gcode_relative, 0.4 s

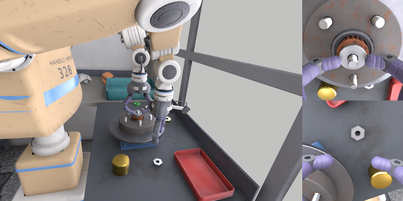R 388 -153 109, 0 0 -100, -50 -87 0, 50, tips 0 -33 131, 0 33 131. L 341 2 121, 0 0 -100, 100 2 0, 30, tips 0 24 130, 0 -23 131. Base. Camera 233 -570 427, 25 89 -38, 97 -24 8

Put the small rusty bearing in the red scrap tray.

T1 G91 G1 X0.0 Y0.0 Z0.0 A0.0 B0.0 C0.0 S49.8
T2 G91 G1 X0.0 Y-0.8 Z5.6 A0.0 B0.0 C0.0 S15.2
T2 M100 (thumb) 0.0 -2.4 -1.7
T2 M100 (index) 0.0 2.9 -2.4
